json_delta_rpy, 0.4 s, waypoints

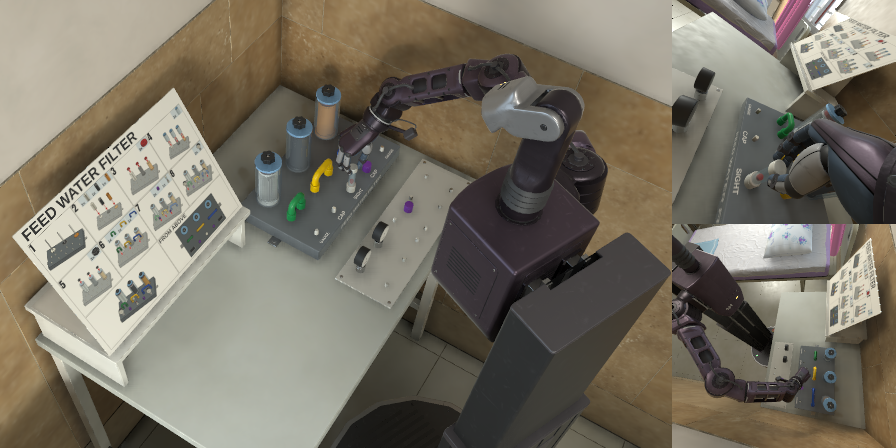R 543 -106 113, 1 1 -100, 10 100 1, 15, tips 13 24 105, 20 51 106, 5 52 106, -8 36 47, -18 35 43. Base. Camera -347 673 1475, 46 -39 -80, -57 -82 7

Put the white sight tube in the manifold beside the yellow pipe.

{"arm": {"position": {"x": 0.0, "y": 0.0, "z": -1.0}, "grip": 0.47, "thumb": {"thumb_x": 0.0, "thumb_y": -9.7, "thumb_z": -0.6}, "index": {"index_x": 0.0, "index_y": 12.2, "index_z": -0.6}, "middle": {"middle_x": 0.0, "middle_y": 12.7, "middle_z": -0.6}, "ring": {"ring_x": 0.1, "ring_y": -1.5, "ring_z": 3.1}, "little": {"little_x": 0.0, "little_y": -0.5, "little_z": 2.5}}, "base": {"forward": 0.0, "left": -0.1, "turn_left": 0.0}}
